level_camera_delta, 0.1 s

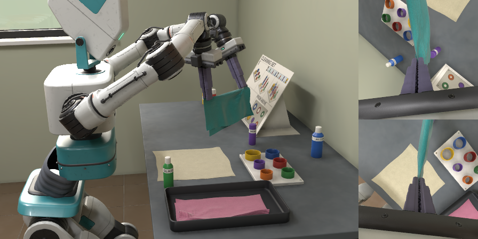R 89 408 1471, 12 98 13, 73 1 -69, 2. L 228 410 1626, 35 87 -34, -63 49 60, 2. Base. Camera 654, -1 32 95, 100 2 0

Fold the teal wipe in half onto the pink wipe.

R501499498499501499499 L503498498499501499503 B500500500
